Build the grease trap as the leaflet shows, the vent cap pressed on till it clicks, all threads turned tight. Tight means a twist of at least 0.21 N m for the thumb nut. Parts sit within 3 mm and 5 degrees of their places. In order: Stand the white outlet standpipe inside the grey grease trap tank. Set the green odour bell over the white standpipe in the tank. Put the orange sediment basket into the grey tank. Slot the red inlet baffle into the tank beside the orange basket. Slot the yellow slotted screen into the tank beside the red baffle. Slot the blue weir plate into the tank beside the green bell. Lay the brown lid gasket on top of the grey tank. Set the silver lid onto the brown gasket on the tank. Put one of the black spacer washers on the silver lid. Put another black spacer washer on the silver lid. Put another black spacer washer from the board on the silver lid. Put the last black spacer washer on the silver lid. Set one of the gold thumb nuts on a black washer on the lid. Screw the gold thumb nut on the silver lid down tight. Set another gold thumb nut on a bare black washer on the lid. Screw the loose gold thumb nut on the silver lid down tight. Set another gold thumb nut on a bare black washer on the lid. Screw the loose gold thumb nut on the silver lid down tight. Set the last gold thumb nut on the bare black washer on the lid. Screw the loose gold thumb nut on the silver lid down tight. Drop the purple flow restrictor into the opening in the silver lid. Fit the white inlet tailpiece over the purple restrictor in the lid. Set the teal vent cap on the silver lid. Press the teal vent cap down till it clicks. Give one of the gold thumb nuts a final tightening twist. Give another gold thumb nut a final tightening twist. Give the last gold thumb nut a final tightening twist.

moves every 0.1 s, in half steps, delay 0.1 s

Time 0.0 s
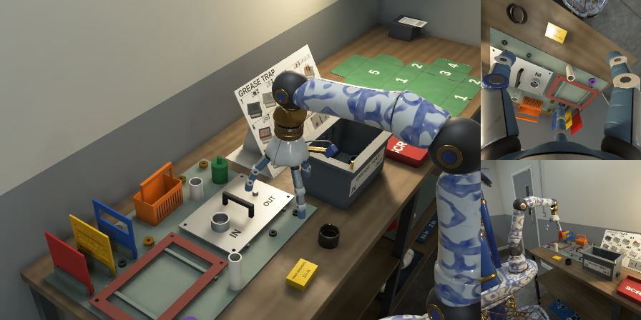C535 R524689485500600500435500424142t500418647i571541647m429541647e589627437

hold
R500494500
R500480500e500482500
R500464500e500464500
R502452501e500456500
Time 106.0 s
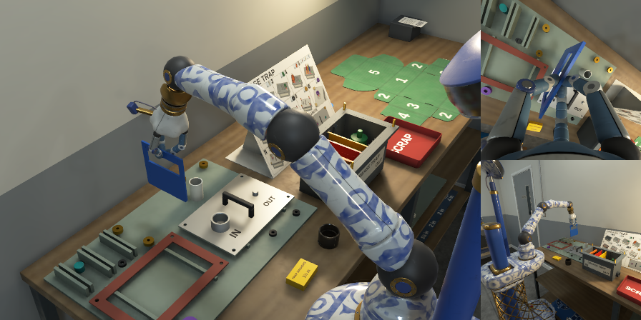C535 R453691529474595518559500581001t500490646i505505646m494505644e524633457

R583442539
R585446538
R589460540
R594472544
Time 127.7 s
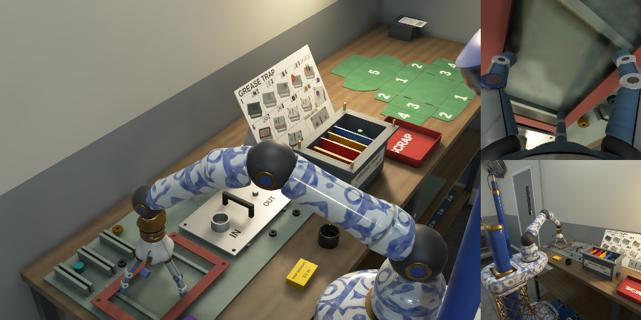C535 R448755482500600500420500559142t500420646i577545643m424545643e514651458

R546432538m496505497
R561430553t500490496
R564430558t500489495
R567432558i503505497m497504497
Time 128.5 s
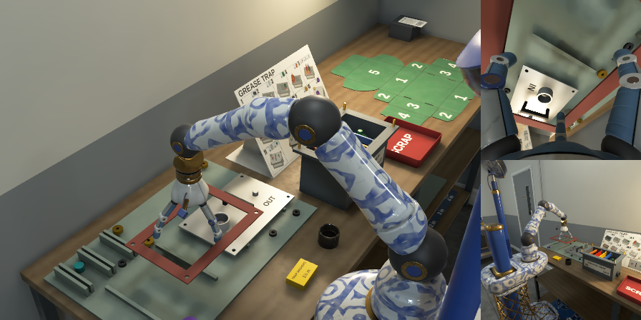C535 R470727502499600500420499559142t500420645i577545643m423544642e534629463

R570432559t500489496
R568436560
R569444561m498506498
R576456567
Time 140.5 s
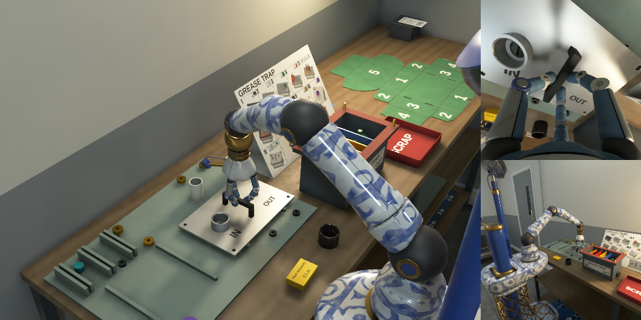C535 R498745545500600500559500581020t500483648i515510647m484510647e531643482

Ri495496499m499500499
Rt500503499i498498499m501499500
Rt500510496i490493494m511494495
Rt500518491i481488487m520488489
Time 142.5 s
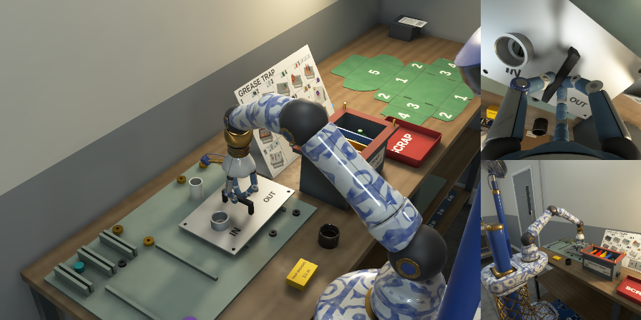C535 R498741545500600500559500580008t500482647i505506644m493506643e531641480

R510384479
R510386479i492481490m506485493
R510388479t500523487i482487485m516489487
R513388481
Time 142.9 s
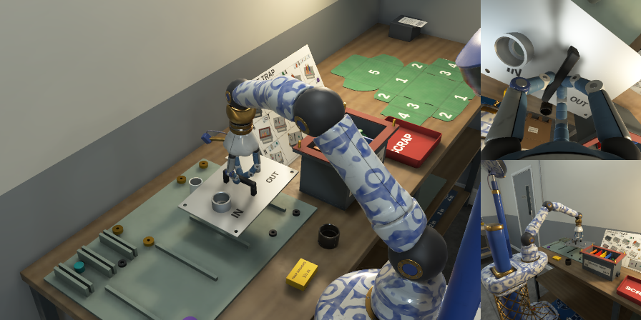C535 R499720541500600501559500581007t500482647i506505644m493506643e537631473

R525392487
R539400497
R565428516
R586456533
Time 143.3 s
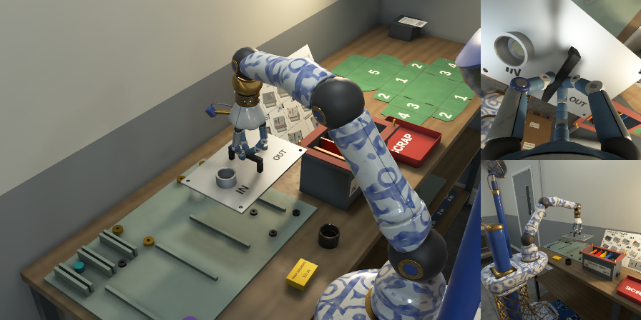C535 R504698539500600501559499581007t500482647i505507644m494507643e545624468

R596480543499500498500
R597490545
R597494545
R598494546500502500500
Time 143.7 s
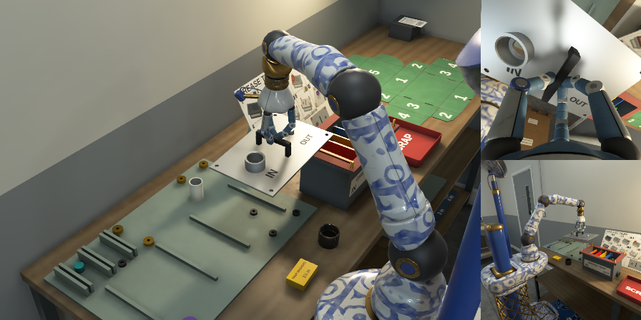C535 R524693547500600500559500581007t500482647i505507644m494507643e552621471

R598494546
R598492546
R595492546499500498500t500522488m515488488
R595492546
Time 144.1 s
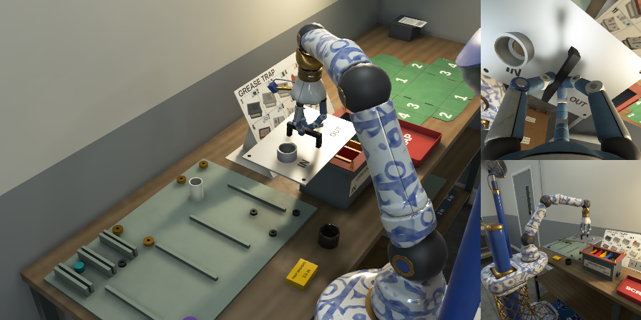C535 R545693557500600500560500580007t500482647i505507644m494507643e558621477

R594494547
R593492550
R589492555500502500500
R586494560
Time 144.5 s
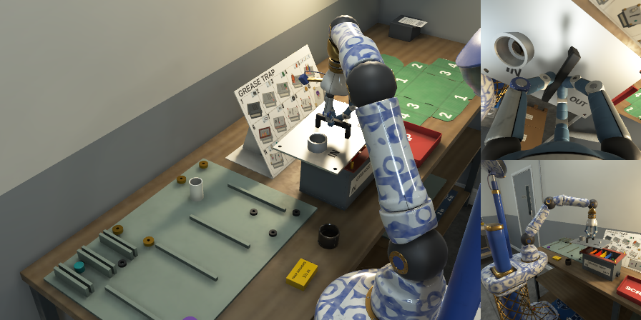C535 R565693568501600499560500580007t500482647i505507644m494507643e563626487

R583494567
R581492570
R575492570
R571496567502500499500
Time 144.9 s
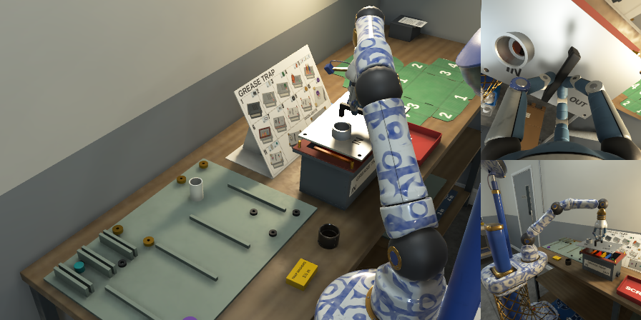C535 R583693582500600498561501579007t500482647i505507644m494507643e572637503

R547512550
R521524530
R501514512
R498498501
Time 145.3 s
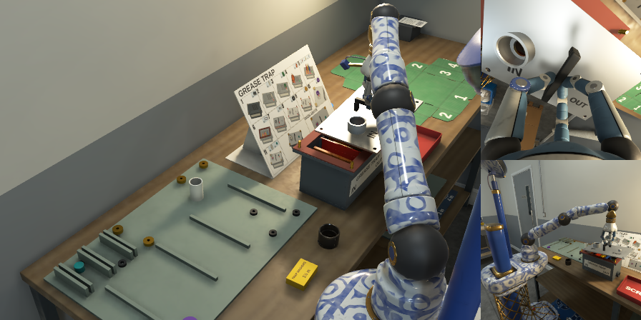C535 R594697594501600498561501579007t500482647i505507644m494507643e584654516

R500496497
hold
R499492498
hold
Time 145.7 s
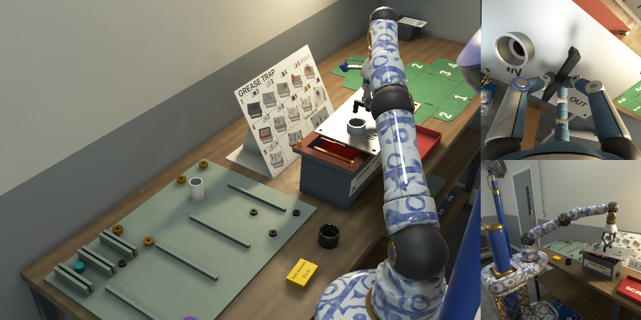C535 R594699594501600499561500579007t500482647i505507644m494507643e584654516

hold
hold
hold
R498492494
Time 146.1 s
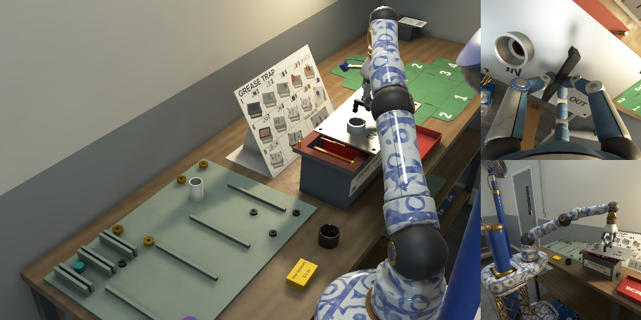C535 R594698594501600499561500579007t500482647i505507644m494507643e584655516

hold
R498494494
hold
R500492497
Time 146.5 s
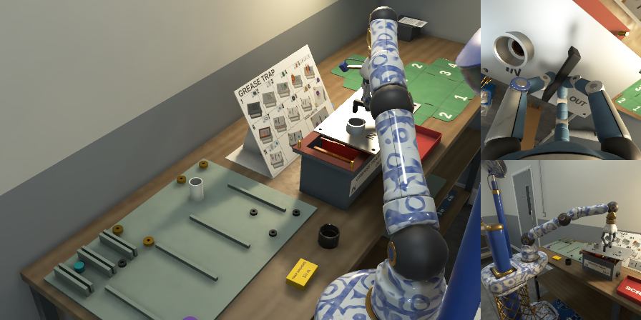C535 R594698594501600499561500579007t500482647i505507644m494507643e583654516

hold
R491494494498500501500
R476498490497500502500
R465502485495500503500
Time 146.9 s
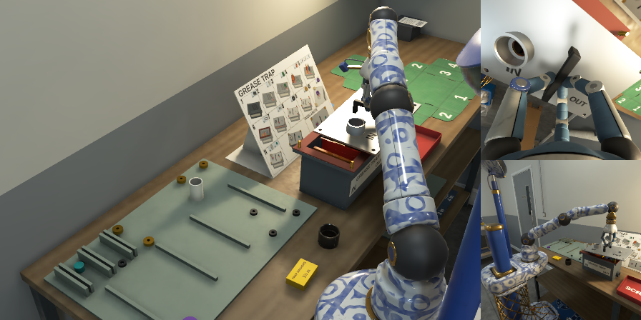C535 R593699594501600498561501579007t500482647i505507644m494507643e583654516

R463502485495500503500
R463502485494500502500
R464502486494500502500
R465502488
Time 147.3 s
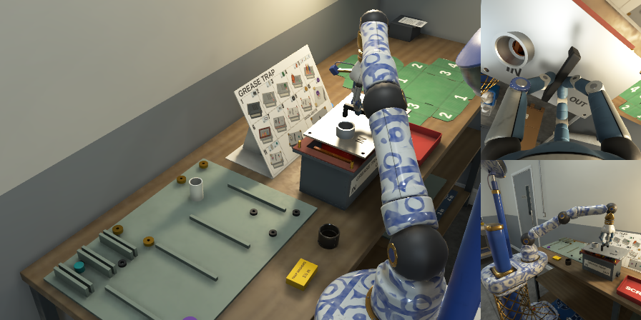C535 R586701591499600495561505579007t500482647i505507644m494507643e578652514

R472500488497498502500
R480496489
R492494496498500501500
hold
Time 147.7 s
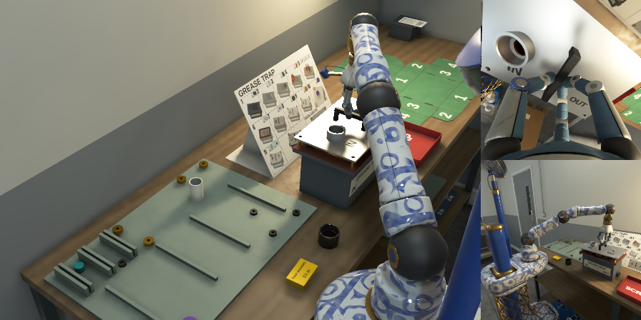C535 R579702589498600492560507580007t500482647i505507644m494507643e575650513

hold
hold
R499494496
hold
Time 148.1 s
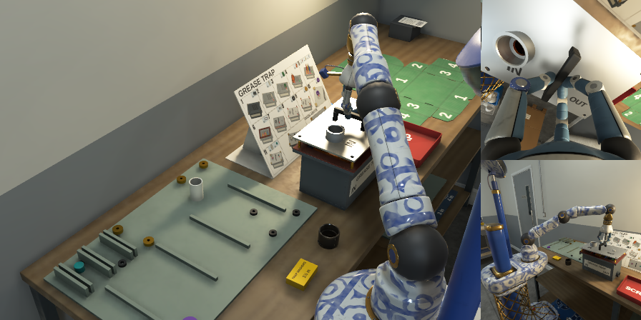C535 R579702589498600492560507580007t500482647i505507644m494507643e575651513

R500498497497498502500
R500502497
R500504497497500502500
R498502497498500501500
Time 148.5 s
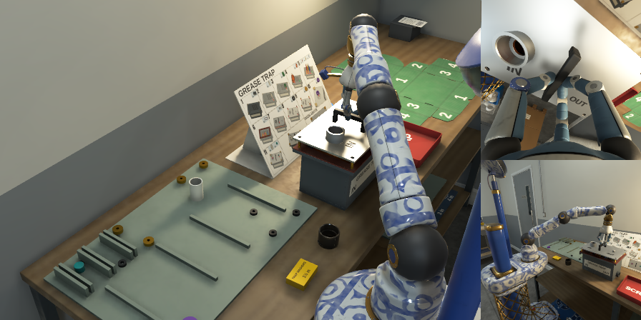C535 R579704589497600491559509580007t500482647i505507644m494507643e575652514

R500504497
R500504497
R500504497
R499502498
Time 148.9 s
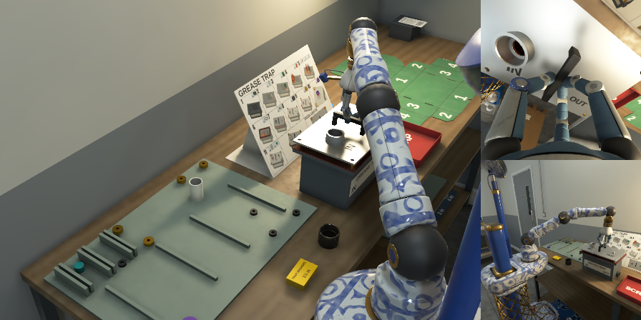C535 R579706589497599490559510580007t500482647i505507644m494507643e575652514

R500504497
R500504497
R500504497
R502504499
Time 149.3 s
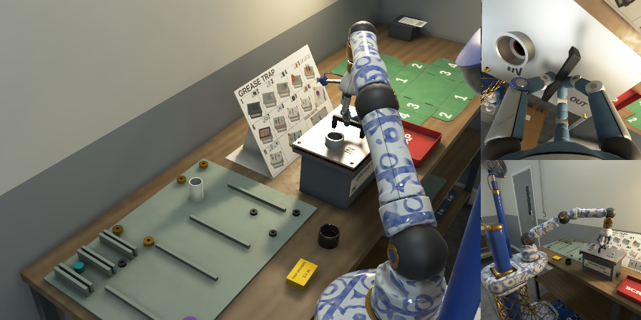C535 R579708589497599490559510580007t500482647i505507644m494507643e574652514

R502504499
R500502497
R499492498
Ri483487486
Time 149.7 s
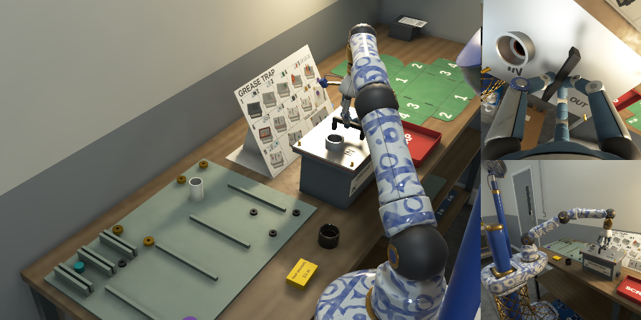C535 R579710589497599490559510580007t500482647i505506644m494507643e574652514

hold
hold
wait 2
R500498497t500515493i489491492m510492493
Rt500504498i497498498m503498498
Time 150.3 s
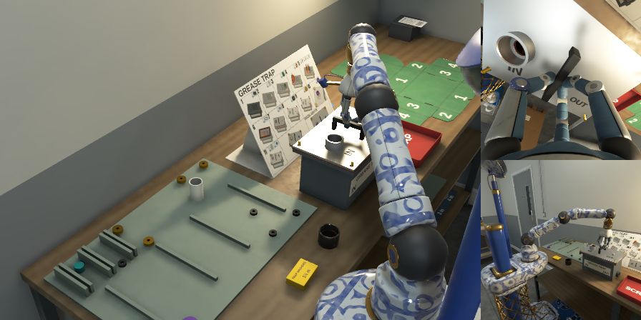C535 R579710589497599490559510580007t500482647i505507644m494507643e574652514

Rt500499500i501500500m499500500
Rt500499500i501500500m499501500
Rt500499500i501500500m499501500
R499500498t500498500i502501500m498501500
Rt500497499i503501499
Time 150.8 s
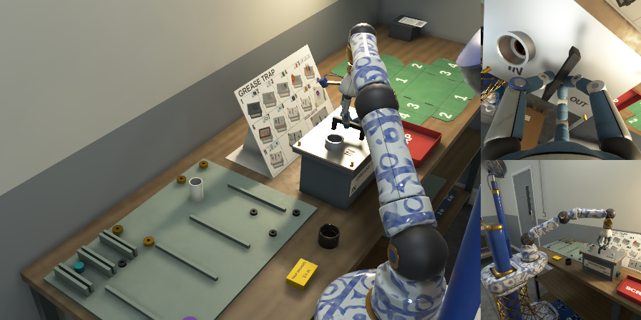C535 R579710589497599490559510580012t500480648i507508645m492508644e574652514

Rm498501500
Rt500500499i503501500
Rt500501500i501500500
hold
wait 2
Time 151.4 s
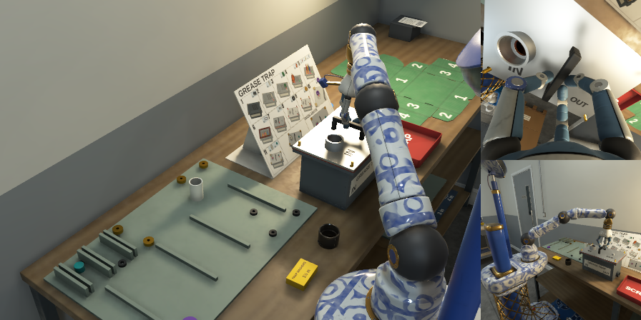C535 R579710589497599490559510580017t500478647i510509644m490509644e574652514

hold
R501500502
hold
R501500502i504501501m497500501
Rt500501500i506501502m495500502
Ri506501502m494501502
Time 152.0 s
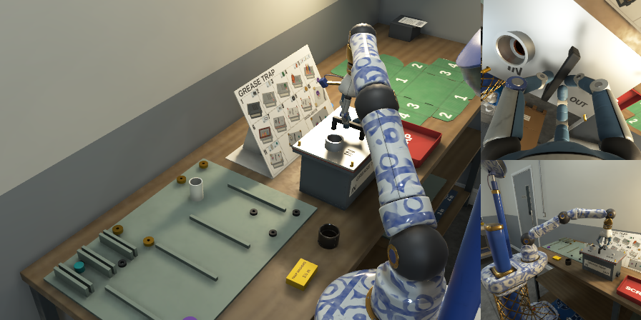C535 R579710589497599490559510580017t500478647i510509644m489509644e574652514

hold
R500496500
R500482500
R500470500
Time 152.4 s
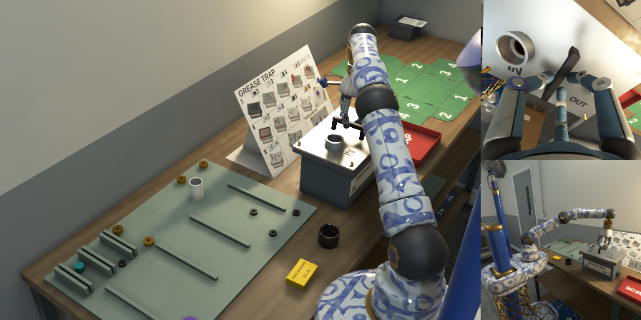C535 R579709589497599490559510580023t500479647i516510646m484510645e575652514

R500470500
R500480500i501500501
R500490500m499500501
Ri501500501
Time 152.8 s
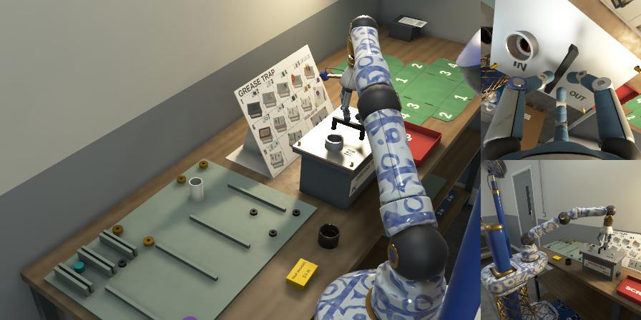C535 R579704589497599490559510580024t500479647i516510646m484510646e576653515

Ri501500500
hold
Rt500499500i502500500m499500500
Rt500488504i511506504m489506504
Rt500470506i529516506m471516506
Rt500451502i543525502m460523502
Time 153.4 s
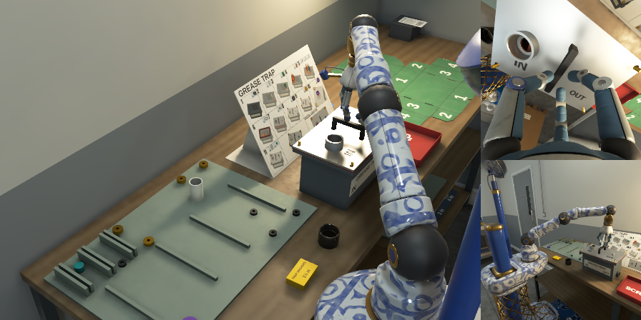C535 R579704589497599490559510580031t500476648i520512648m480512648e576653515

Rt500453496i541524496m459524496
Ri527516494m472516494
Rt500487495
hold
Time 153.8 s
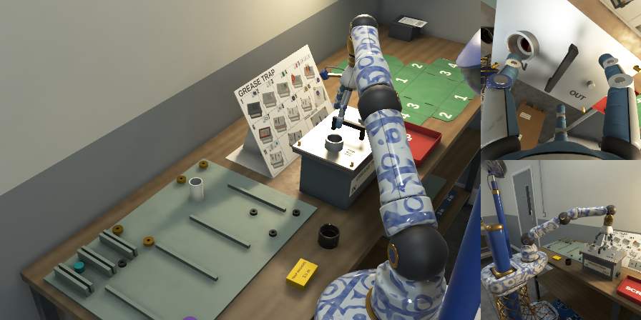C535 R579704589497599490559510580137t500422649i566538649m435538649e576653515

Rt500498499
Rt500499500
R496494498t500508500i497498499m503498500
R488476489t500513500i492495499m508495500
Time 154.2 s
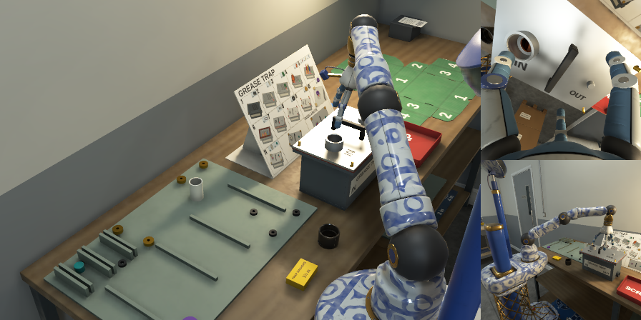C535 R579704589497599490559510580142t500417646i571541647m430541647e576653515

R470466475502500499500t500512500i491495500m510494500
R441476458503500498500t500508500i491495500m510495500
R415490445504500499500t500506500i490494500m509495500
R404498440504500499500t500505500i491495500m509495500
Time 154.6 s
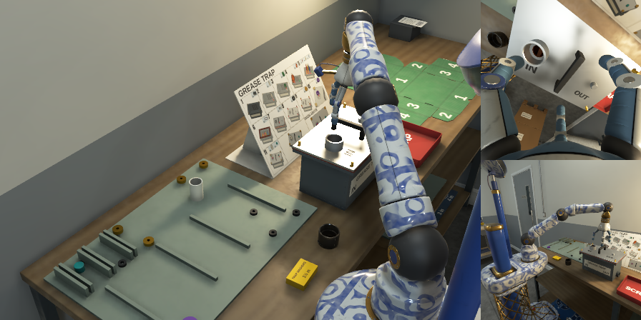C535 R572699584497600491559509580122t500432647i561535647m440534647e570644508

R404500440t500505500i491495500m509495500
R407500440503502498500t500506500i490494500m509495500
R406500441t500507500i490494500m510494500
R404502440502500499500t500508500i490494500m510494500
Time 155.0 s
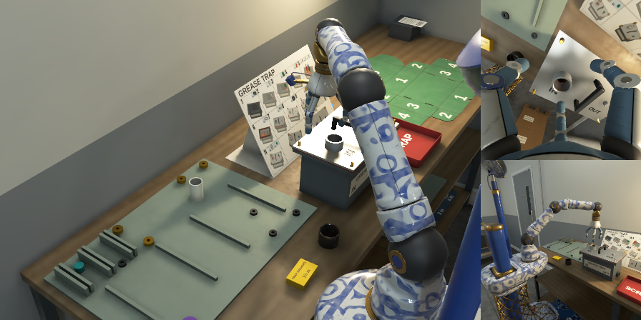C535 R552699571498600494560505580100t500439647i549528647m451528647e559632493

R408510442503500500500t500508500i490494497m510494497
R416530446504500499500t500508500i490494492m510494492
R425554452t500508500i490494489m510494489
R438576463502500499500t500509498i490494489m510494489
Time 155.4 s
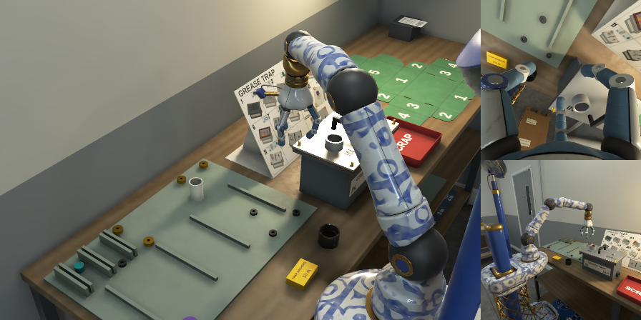C535 R532702559499600497560503580073t500449647i536521644m464521644e552627482

R449592469t500511492i490495493m510495493
R455596470t500512489i492495497m508495497
R458598471503500500500t500512489i497499499m503499499
R458596475t500510493i497498499m503498499e460528499
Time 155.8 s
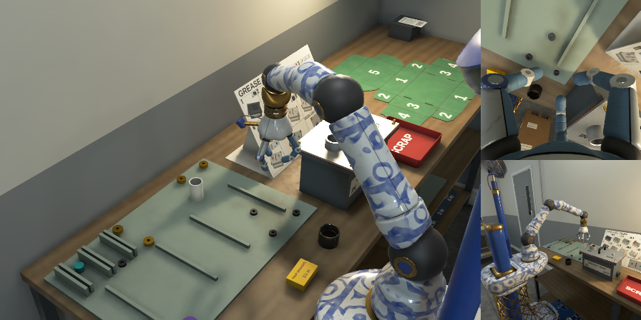C535 R520721551500600498560502580045t500463640i524514633m476514633e545630480

R457596474t500508497i498499500m502499500
R460596474503500500500t500506499
R468588478t500496502i497498498m503498498
R481574487t500492502i500499500m500499500
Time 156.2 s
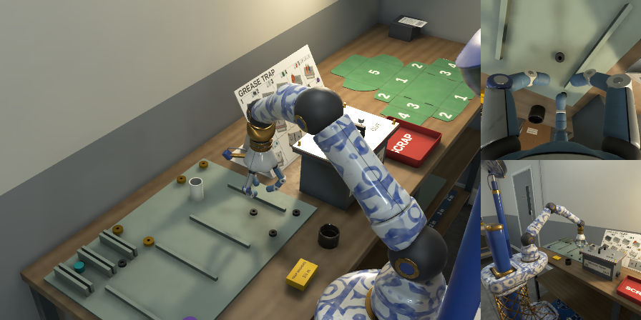C535 R511742546500600500560500580033t500474633i521512633m479512633e536637481

R495552496t500499499m499500500
R500526500t500506498i499499500m501499500
R500506500t500513495i491495495m509495495
Rt500499499i500501500m500501500
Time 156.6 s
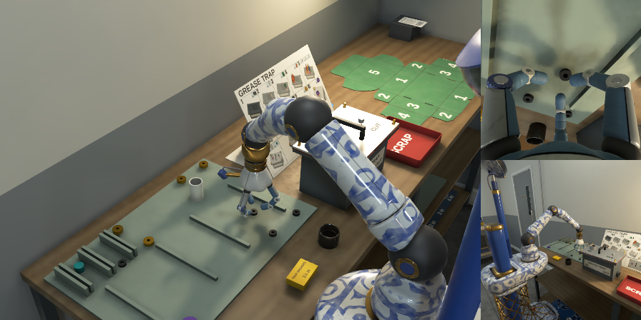C535 R509754544500600500560500580034t500472633i520511632m480511632e533642483

Rt500500501
hold
hold
hold
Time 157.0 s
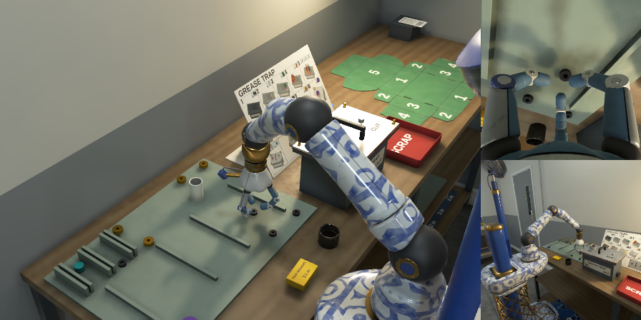C535 R509754544500600500560500580031t500475633i520511632m480512632e533642483

hold
R500500500
R500504503
R498508504500502500500
R498510504
R499510506
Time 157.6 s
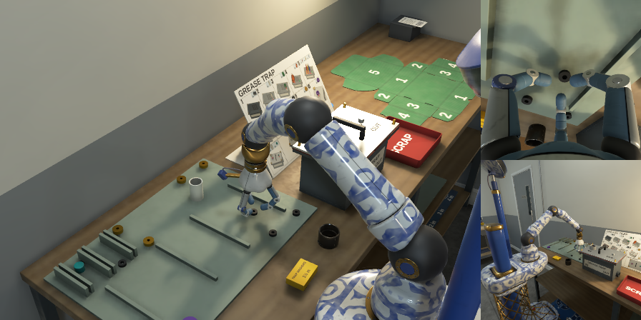C535 R509755545500600500561500579031t500476633i520512632m480512632e532643484

R499508506
R499508506
R500510503
R500510503
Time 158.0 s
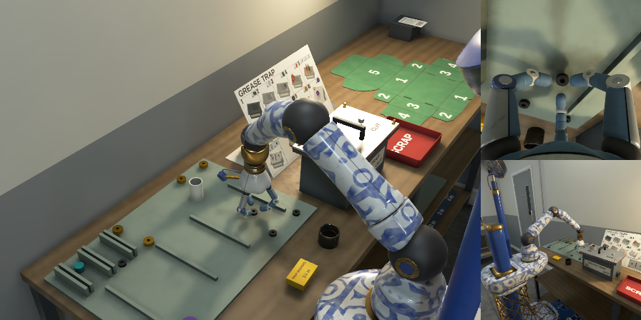C535 R508757546500600500561500579031t500476633i520512632m480512632e532645485

R500508503
R500508503
R500508500
R500508500
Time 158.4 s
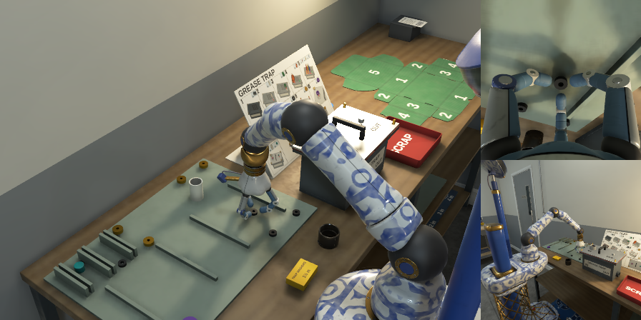C535 R508759546500600500561500579031t500476633i520512632m480512632e531646486

R500510500
R500510500
R500500500
Rm499500501
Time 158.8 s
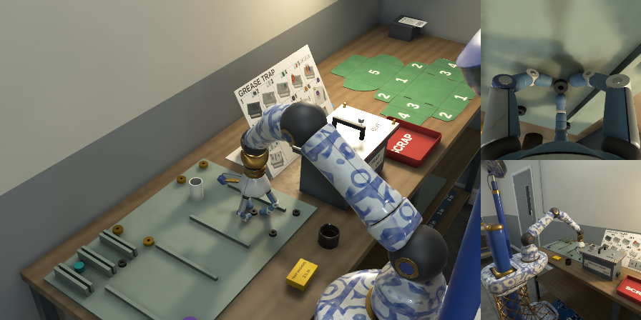C535 R508761546500600500561500579031t500476632i520512632m480512632e531647487

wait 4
Rt500501500
Rt500505500i495497500m505497500
Ri492495500m509495500
R500502500t500504500i496497500m504497500
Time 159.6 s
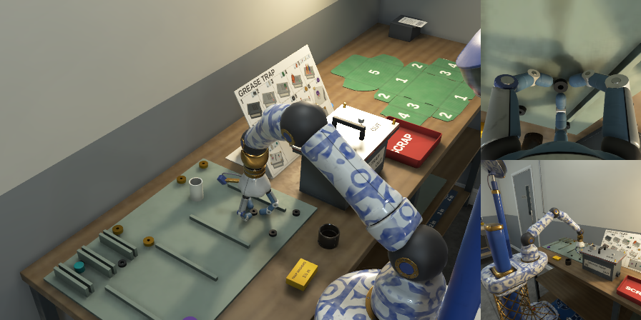C535 R508760546500600500561500579026t500479633i518511632m482511633e531647486

Rt500504500i496497500m504497500
Ri499500500m500499500
Rt500501498i495497497m505497497
Rt500506494i488493491m512493491
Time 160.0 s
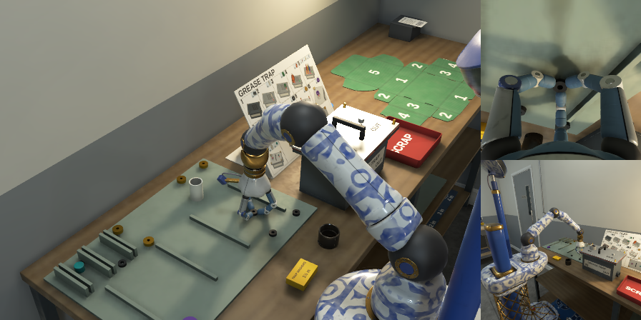C535 R508760546500600500561500579018t500482633i514509633m485509633e531647486

Rt500511491i482490485m518490485
Rt500512492m517490486
hold
hold
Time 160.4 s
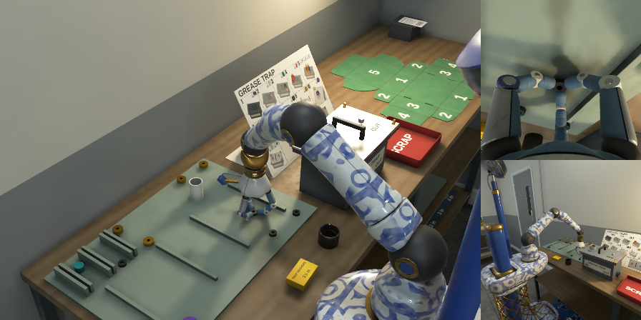C535 R508761546500600500561500579016t500482631i513507631m487508631e531647486

hold
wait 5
R500480500t500511493i484491487m516490487
R504456502t500510494i485492489m514491489
R513434508499498498500t500509495i486493490m513492490
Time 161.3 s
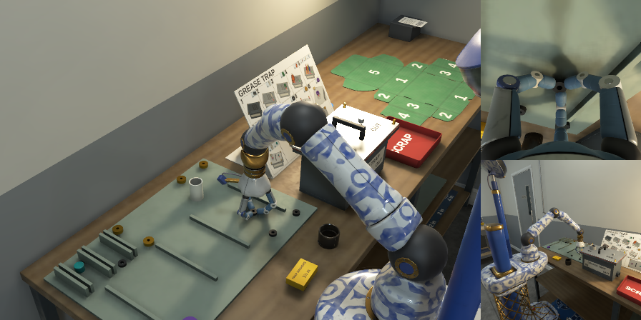C535 R508759546500600500561500579016t500482631i513507631m487508631e531646486

R520420515499494498500t500508495i487493491
R525408519500494500500i488494491m512492491
R525406519500494500500i488494492
R525404519499492498500t500507496m511493492
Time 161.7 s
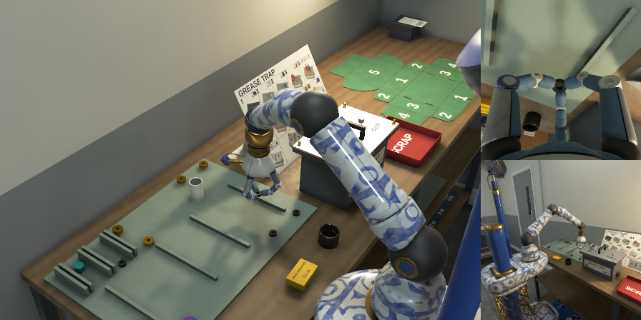C535 R512743549500600500559500581016t500482631i513507631m487508631e537638483

R525404519499492498500i489494492
R525402522500494500500
R528408522500492500500
R542424532499488498500
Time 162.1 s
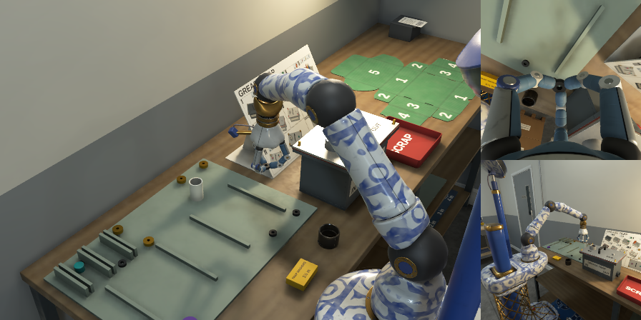C535 R517721553500600500554500584016t500482631i513507631m487508632e543631481

R559444542497484500500
R571470553497482500500
R578490560500480500500
R578500560500478500500
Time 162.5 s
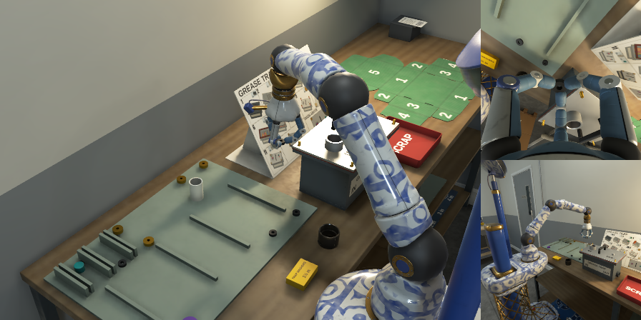C535 R529709562500600499545501590016t500482631i513507631m487508632e550630485

R574504553500478500500
R550520536500486500500
R521534517
R505526504502498499500
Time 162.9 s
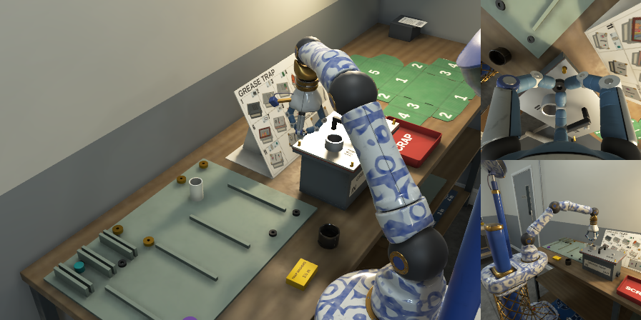C535 R544710573500600499531501595016t500482631i513507631m487508632e556634494

Rm510493492
hold
hold
R498500501
